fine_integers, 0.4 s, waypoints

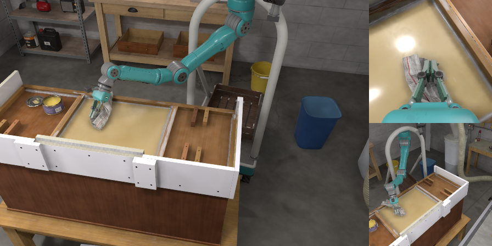R 1043 -543 1017, 61 -21 -77, -32 -95 0, 1. Camera 2028 219 2016, -72 -22 -66, -31 95 2
104310,-54346,101704,28145,-4595,10181,144

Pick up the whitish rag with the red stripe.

95444,-52468,112189,29300,-3587,10953,0
